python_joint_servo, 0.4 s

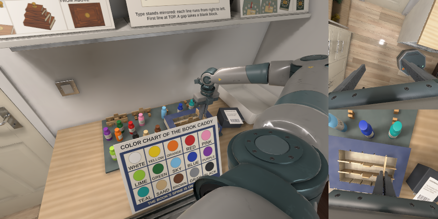R joints 70 93 -92 102 -93 70 34, 388 -647 88, -3 1 -100, -42 -91 0, 3. L joints -4 108 6 112 107 -85 23, 435 545 333, 0 0 -100, 0 -100 0, 128. Torso joints 823. Base. Head -45 42. Camera 112 -60 696, 52 -53 -67, -71 -71 0
right.servo_j([1.217, 1.622, -1.601, 1.777, -1.619, 1.215, 0.595])
right.gripper.move(0.003)
left.servo_j([-0.063, 1.884, 0.097, 1.954, 1.874, -1.483, 0.395])
left.gripper.move(0.128)
torso.move(0.823)
base.move(0.000, 0.000, 0.000)
head.move(-0.786, 0.732)

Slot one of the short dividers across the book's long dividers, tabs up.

right.servo_j([1.212, 1.608, -1.601, 1.749, -1.603, 1.225, 0.594])
right.gripper.move(0.000)
head.move(-0.785, 0.732)
